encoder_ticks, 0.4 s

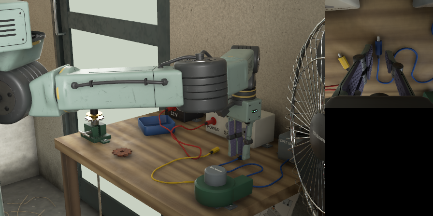R joints 56 94 -95 90 -86 85 -141, 773 -107 27, 0 0 -100, -8 -100 0, 25. Torso joints 618. Base. Camera -125 -869 520, 61 73 -30, 77 -64 -2
2686,3120,971,3075,1075,3018,438,25,618,0,0,2048

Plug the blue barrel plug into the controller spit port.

2687,3115,964,3079,1065,3010,442,25,618,0,0,2048
